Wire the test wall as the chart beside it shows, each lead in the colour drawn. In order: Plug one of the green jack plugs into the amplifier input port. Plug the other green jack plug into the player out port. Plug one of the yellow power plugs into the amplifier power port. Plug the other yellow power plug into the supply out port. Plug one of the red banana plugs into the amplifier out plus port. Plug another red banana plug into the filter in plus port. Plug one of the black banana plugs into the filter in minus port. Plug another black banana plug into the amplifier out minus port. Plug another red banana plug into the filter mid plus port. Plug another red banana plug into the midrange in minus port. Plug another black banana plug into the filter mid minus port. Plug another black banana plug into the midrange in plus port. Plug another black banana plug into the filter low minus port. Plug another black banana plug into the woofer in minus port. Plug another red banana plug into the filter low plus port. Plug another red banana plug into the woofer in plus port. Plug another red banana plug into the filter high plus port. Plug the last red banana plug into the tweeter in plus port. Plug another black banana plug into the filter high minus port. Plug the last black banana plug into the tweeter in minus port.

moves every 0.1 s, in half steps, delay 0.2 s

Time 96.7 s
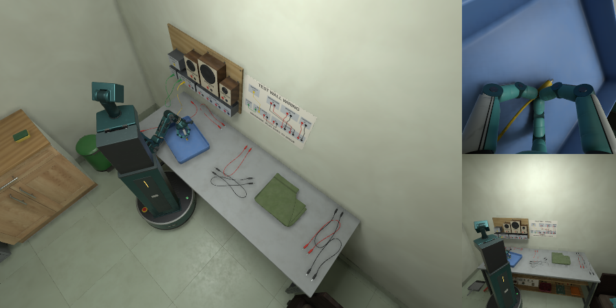C559 R411903528524585453442473423005t500488636i509505634m491505636e354882494

R504398518506492478500t500507496i493496495m510494493
R506388530510488466500t500508495i493496495m511494492
R512386538516486462500t500509495i493496495m512493491
R520388544522484466500t500509494i492496494m513493490
R532394550524480478500t500510493i492495493m514492489
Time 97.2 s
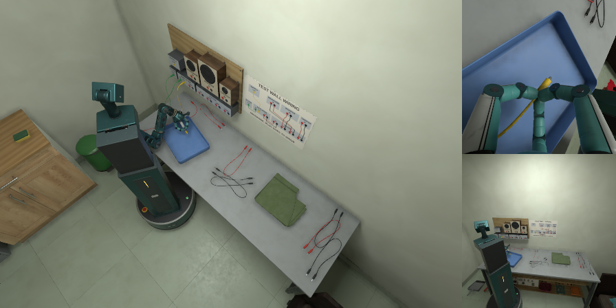C559 R412880532539582459444486419001t500489636i506503634m491505636e357879503

R544400554526474488500i491495492
R548402558526468496500t500511492i490494492m515491487
R542404562526460498500
R524406566524452496500t500512491i489494491m516491486
R504412570522444494500i488493490m517490485
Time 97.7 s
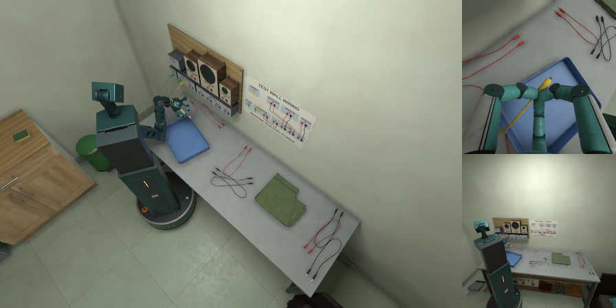C559 R422852546559580488462515409001t500490636i506503634m491505637e367870517

R480418572520440492500t500513491
R460426572518436492500t500513490i487493489m518490484
R442432570518436492500t500514489i487492488m519489483
R430438568516438494500i486492487m520489482
R418444568516440494500t500515488m520488481
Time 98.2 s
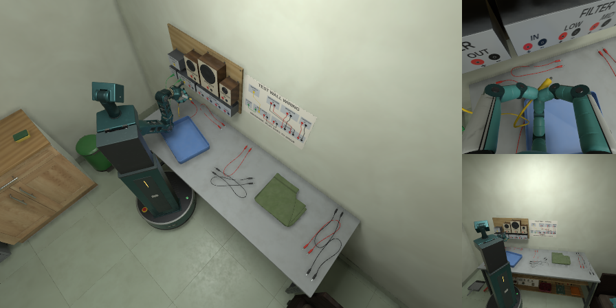C559 R421829566558574533511533406001t500490637i505503634m491505637e383857524

R412450568514440494500t500516488i485491486
R406456568512440492500t500516487m521488480
R406460568510442492500t500517487i484491485m522487479
R406464570510440492500t500517486i483490484m522487478
R412468574510440492500t500518485i483490483m523487477
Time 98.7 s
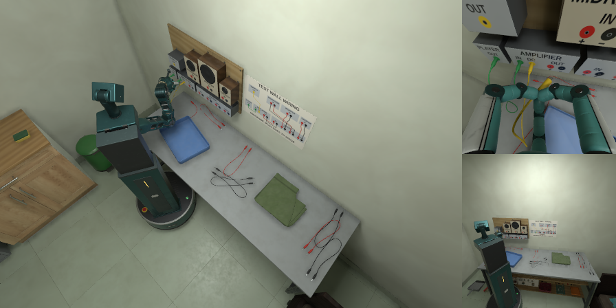C559 R399814585535564568560541431001t500490637i505503634m491505637e386850529

R442474578508448494500i482490482m524486476
R476480580506462496500t500519484m524486475
R506490566504478498500i481489481
R522498546t500519483i481489480m525485474
R520502522
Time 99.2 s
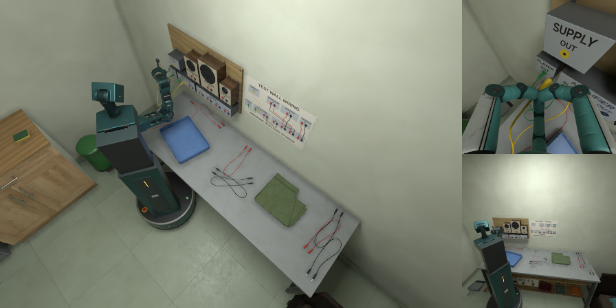C559 R381805604504557582587539469000t500490637i505503634m492505638e383843537

Rt500517487i484491485m522487479
Rt500515489i486492488m520489482
hold
Rt500515488i486492487
hold
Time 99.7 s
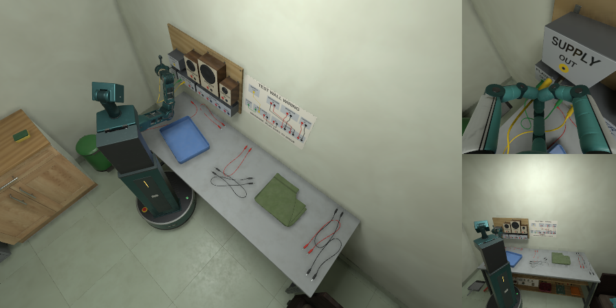C559 R384805610501556583588539472000t500490638i505503634m492505638e384840538

R504500504502502500500
R510500510502506500500
R514500516500508500500
R516498516502506500500
R516498514502506500500
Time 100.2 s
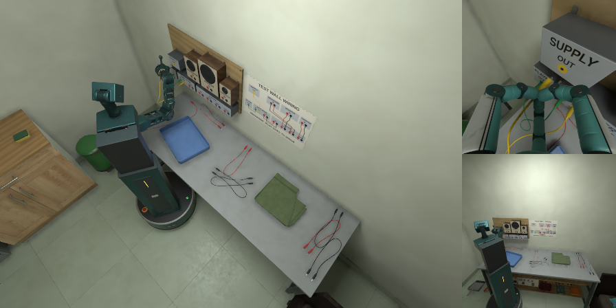C559 R385805611503556583587539471000t500490638i505503634m492505638e384841538

R514500512
R510498512
R510500512
R510498510
R510500510
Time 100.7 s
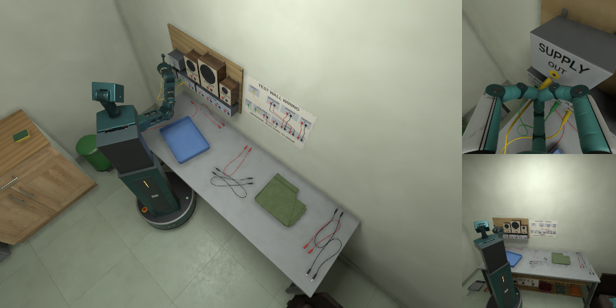C559 R389805615506555583586539467000t500490638i505503634m492505638e384840538

R508500508t500516487i485491486m521488480
Rt500518485i483490483m523487477
R508502506t500519483i481489480m525486474
Rt500520483i480488480m526485473
hold
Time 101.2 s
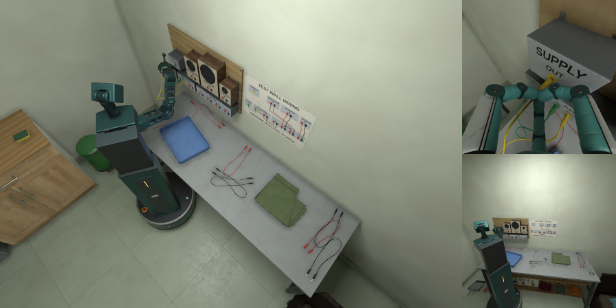C559 R390804617506555583586539468000t500490638i505503634m492505638e385839539

R508502506
R510502510
R512502512
R514502512
R516504514
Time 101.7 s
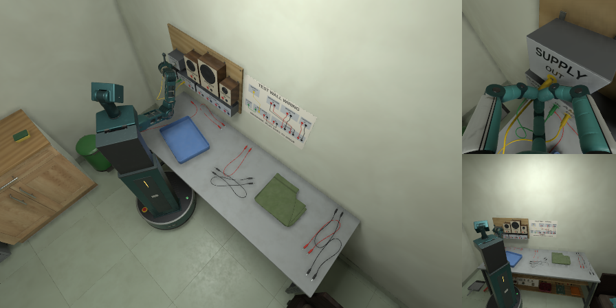C559 R390804617506555583586539468000t500490638i505503634m492505638e385838539

R518504516
R520506516
hold
hold
hold
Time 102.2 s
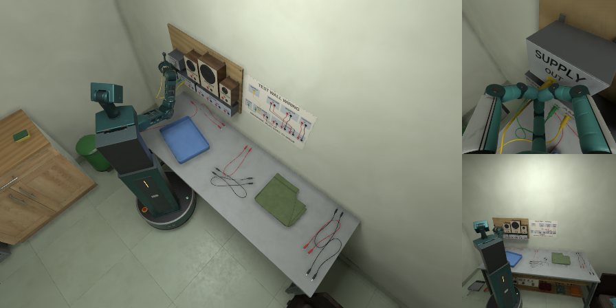C559 R391804618506555583586539468000t500490637i505503634m491505638e385838539

hold
R508504506
R504504502
R500502498
R498502496t500520482
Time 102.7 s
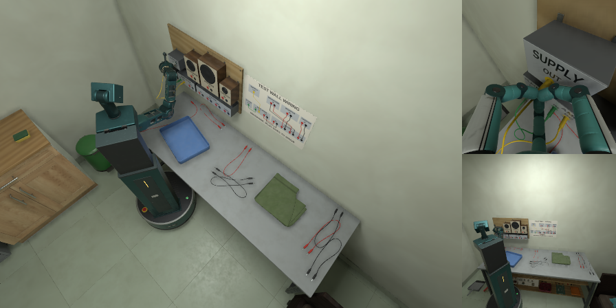C559 R391804618506555583586539468000t500490638i505503634m491505638e385838539

R496502496i480488479m526485472
Rt500518485i483490483m523487477
R496500498t500516486i484491485m522488479
Rt500516487i485491486m521488480
Rt500517486i483490484m523487478
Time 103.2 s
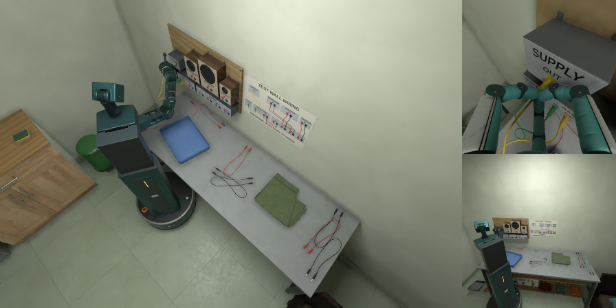C559 R391805618507555583586539467000t500491638i505503635m492505638e385838539

Rt500516487i484491485m522488479
Rt500518485i482490482m523486476
Rt500520483i480489480m525485473
Rt500519484i481489481m524486475
R498498498t500511489i489494488m516491483
R500496498t500498496i503502498m501499494
R500496496t500491499i511506502m492504498
R500492490t500490500i511506503m491505499
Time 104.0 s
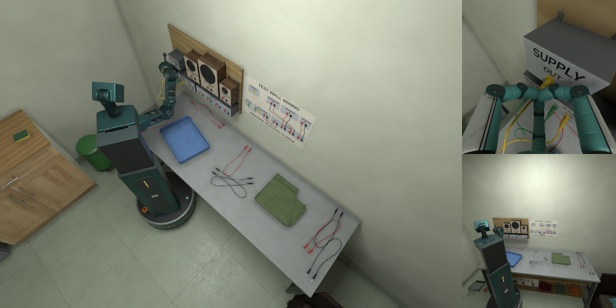C559 R391805618506555583586539467000t500490638i505503634m492505638e385838539

R498484478t500491501m491505501
R498476462t500497500m496502501
R500466440500500496500
R508462428504502484500t500501500m501500500
R526480434508508462500t500501500
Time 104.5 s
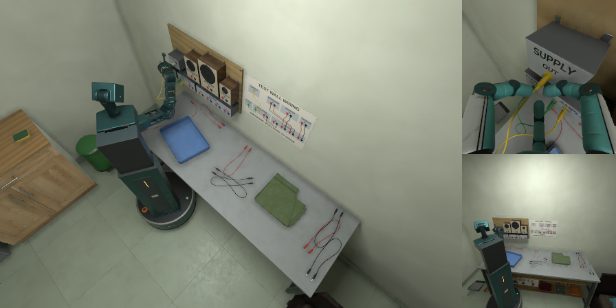C559 R391801612507555583586539468022t500480636i516509637m483510636e387837538

R540504450512512442500
R548518466512512432500
R550522474508512430500
R550524474504514430500
R548524472500514432500
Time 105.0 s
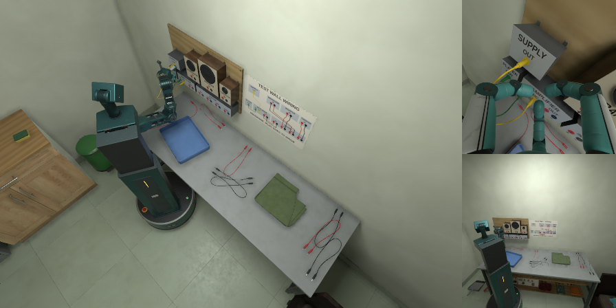C559 R400799598535537586593502462021t500481636i516509637m483510636e390841533

R548526472496514432500
R548528474492516432500
R548530474486516432500
R546528472480516434500
R546526470474514434500
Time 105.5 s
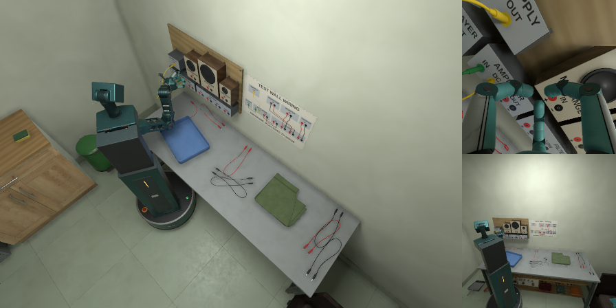C559 R415805590560508579570447452021t500481636i516509637m483510636e384854526

R544522468470514436500
R542520466466514440500
R538518466462512442500
R536514466458512444500
R534514466456510446500
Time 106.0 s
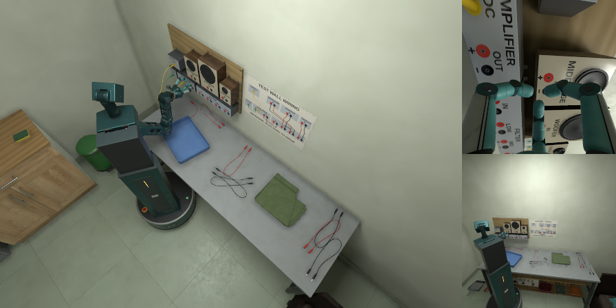C559 R427811582569490572521408467021t500481636i516509637m483510636e379863520

R530512466452510450500
R528512464448512454500
R524512464444512458500
R522510464442512462500
R520508464440512466500
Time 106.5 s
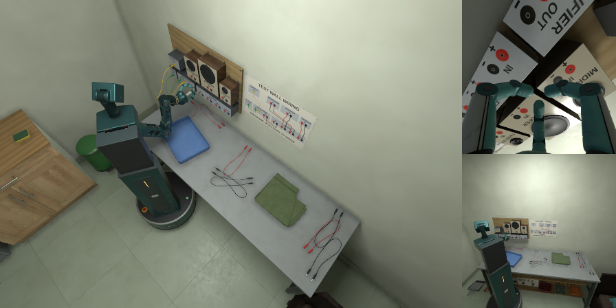C559 R435814572570489571474404510021t500481636i516509637m483510636e377866517

R520506462436512470500
R518504460434512474500
R516502458434512478500
R514498456432514486500
R512494454430514492500
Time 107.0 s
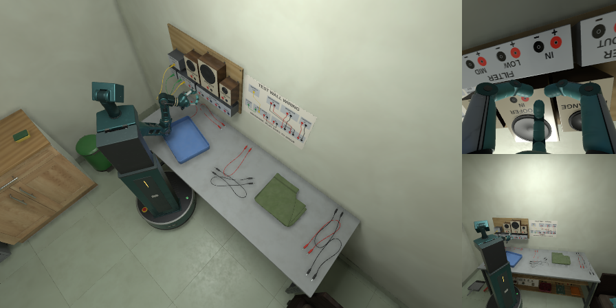C559 R441817561575508565454436561021t500481636i516509637m483510636e377864519

R508492454430514498500
R506492458440512502500
R502494476464508504500
hold
hold
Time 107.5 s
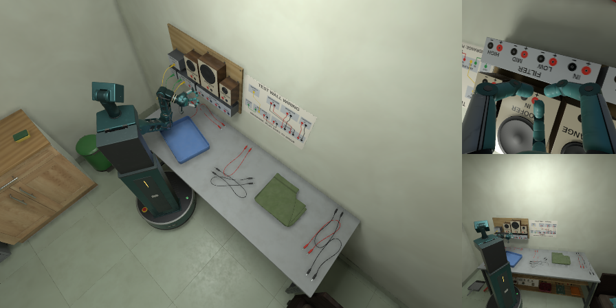C559 R444816549582537544460483590021t500481636i516509637m483510636e380857527

R500500500
hold
R500498494492502502500
R500494474468506508500
R500490458448510514500
R500488454442512518500
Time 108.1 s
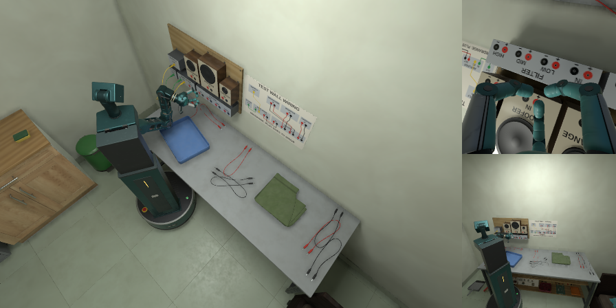C559 R444816548582542539462489592021t500481636i516509637m483510636e380855529

R500488460448512520500
R500490470458510518500
R502494478472508512500
R502496488486504506500
hold
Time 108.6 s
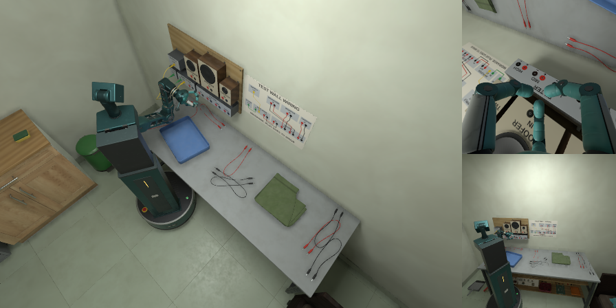C559 R444814537576565507469526592021t500481636i516509637m483510636e384845535

hold
hold
R500506502
R500516502e500516500
R500530500e500530502
R498542500e500542500
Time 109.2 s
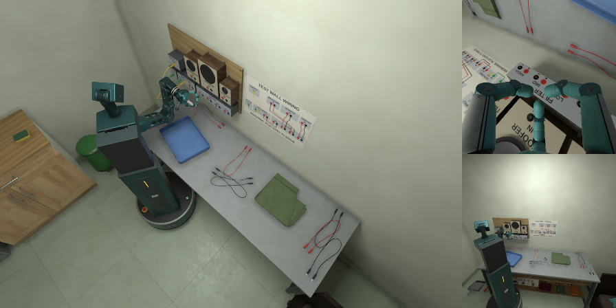C559 R444815536575566504470528591021t500481636i516509637m483510636e385844535

R500552500e496550496
R500550500e498548496
R500546500e500544498
R500540500e500540500
R500538500e500538502
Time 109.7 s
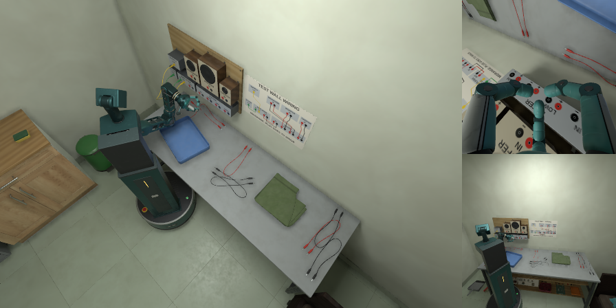C559 R444827536575566504470528591021t500481636i516509637m483510636e384856534

R500540500e500540500
R500540500e500540500
R500540500e500540500
R498540500e500540502
R498540500e502540502
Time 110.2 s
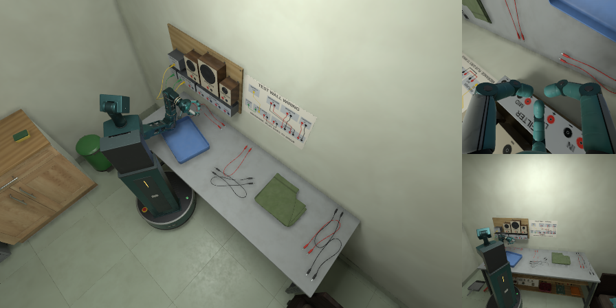C559 R444838536575566504470528591021t500481636i516509637m483510636e384866534

R500534500e504534504
R500522500e504524506
hold
hold
hold
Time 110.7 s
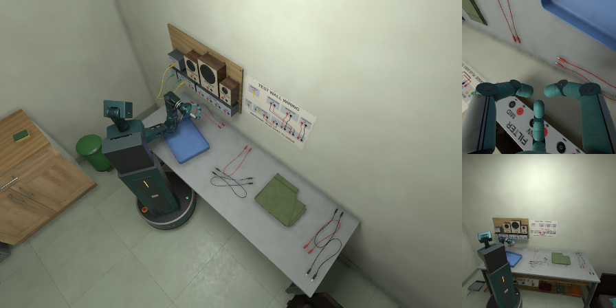C559 R444846536575566504470528591021t500481636i516509637m483510636e385876535

hold
hold
R510516508496496506500
R520532516492494512500
R534554526488488518500
R544570536486484522500
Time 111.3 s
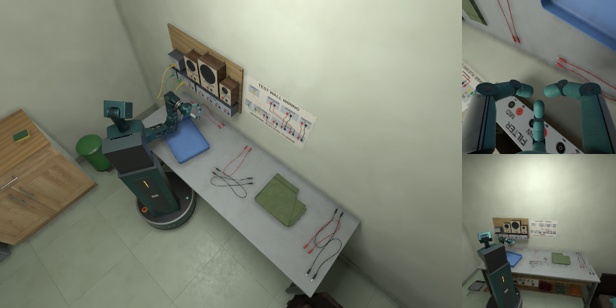C559 R444847536574568504469529590021t500481636i516509637m483510636e385876535

R552588544482482526500
R556598548480480526500
R558606548482476526500
R556608548484476524500
R548610550476476514500
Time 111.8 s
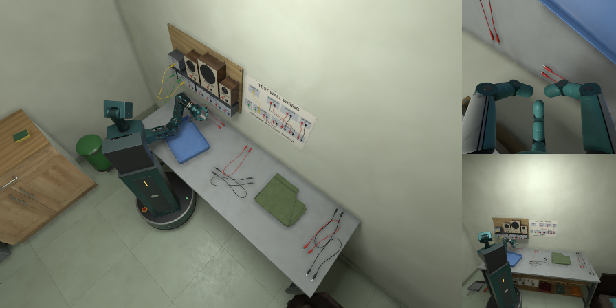C559 R456867546558582502451533580021t500481636i516509637m483510636e388879530

R540604552466478504500
R526572546456480498500
R516534536452484494500
R508508526460488496500
R504498516472492500500
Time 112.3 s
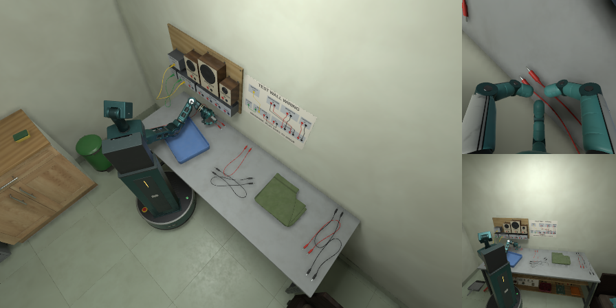C559 R467893558548587487433546558021t500481636i516509637m483510636e388879530

R502496508486496502500
hold
hold
R500500500500500500500
hold
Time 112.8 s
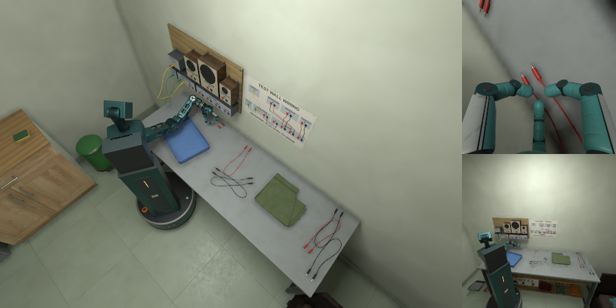C559 R468894561549582471430557542021t500481636i516509637m483510636e388873535

hold
R508510496500502500500
R516520492502504502500
R522526490502504506500
R524528490502504506500
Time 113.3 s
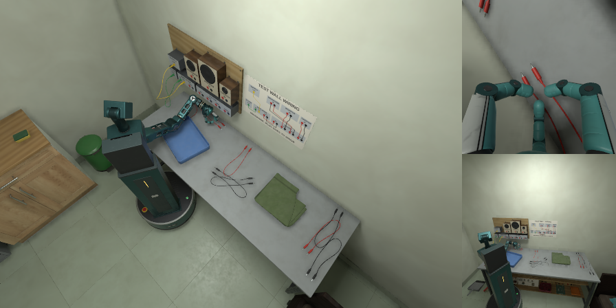C559 R469894561549582471430557543021t500481636i516509637m483510636e388872535

R520528490502504504500
R516528490502502502500
R514522492
R510518494
R506512496
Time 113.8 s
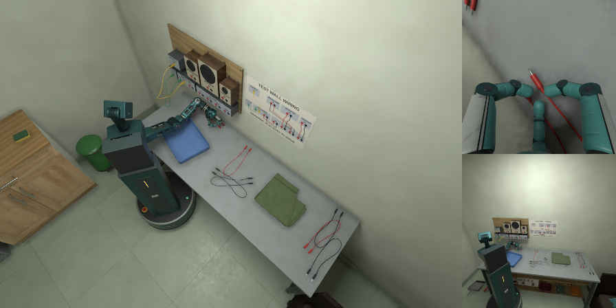C559 R474902558545584471429554546021t500481636i516509637m483510636e392869534

R504508498
hold
hold
hold
R500502500t500503500i497498500m502499500
